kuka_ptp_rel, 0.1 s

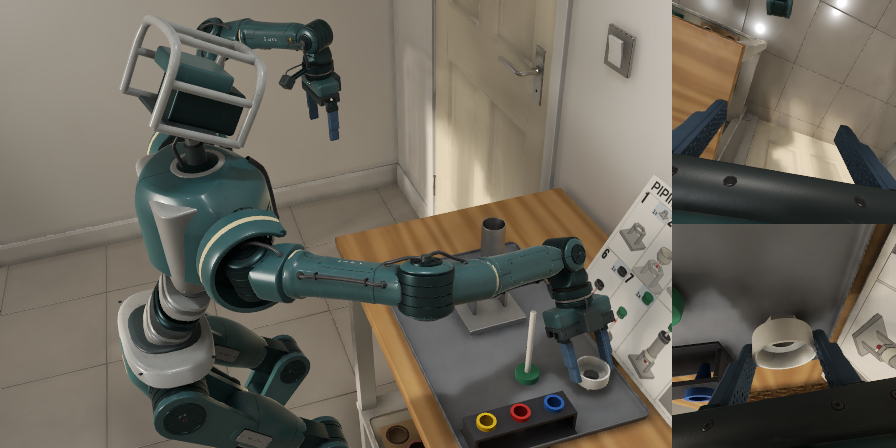R joints 104 51 -121 66 -105 84 -72, 543 -530 821, -2 -53 -85, 100 -1 -1, 58. L joints 135 51 -105 113 -56 98 -119, 362 206 1024, 0 0 -100, 0 100 0, 110. Torso joints 257. Base. Camera -156 -1205 1805, 28 77 -58, 91 -40 -8

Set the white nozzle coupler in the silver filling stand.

R: PTP_REL {A1 2.59, A2 0.94, A3 0.46, A4 1.94, A5 -0.32, A6 1.75, A7 -1.96}
R: GRIP(53.0)
